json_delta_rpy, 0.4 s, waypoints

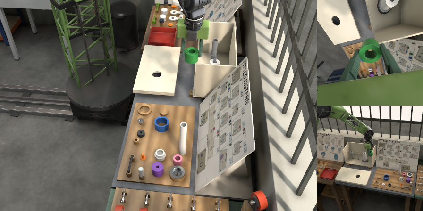R 913 10 1034, 0 0 -100, 68 73 0, 51. Base. Camera 1702 -682 1819, -58 39 -71, 58 82 -2

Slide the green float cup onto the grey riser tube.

{"arm": {"position": {"x": -64.9, "y": 131.9, "z": 3.3}, "rotation": {"roll": 0.2, "pitch": 0.1, "yaw": 0.0}, "grip": 0.39}, "base": {"forward": 0.0, "left": 0.1, "turn_left": 0.0}}
